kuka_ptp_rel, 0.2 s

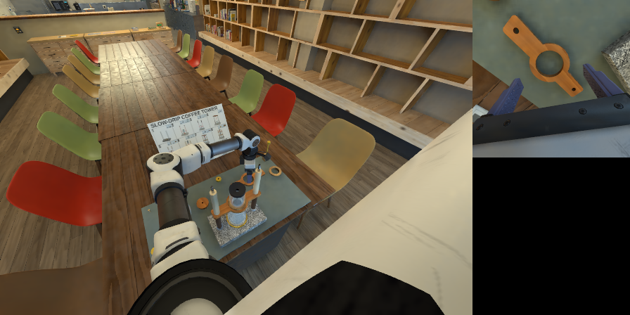R joints -1 83 101 85 96 78 37, 658 -379 799, -2 -1 -100, -85 52 1, 102. Torso joints 674. Base. Head -32 46. Camera 238 -43 1467, 59 -37 -72, -53 -85 0

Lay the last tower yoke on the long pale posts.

PTP_REL {A1 1.13, A2 -0.70, A3 0.90, A4 -1.43, A5 0.86, A6 -0.60, A7 0.32}
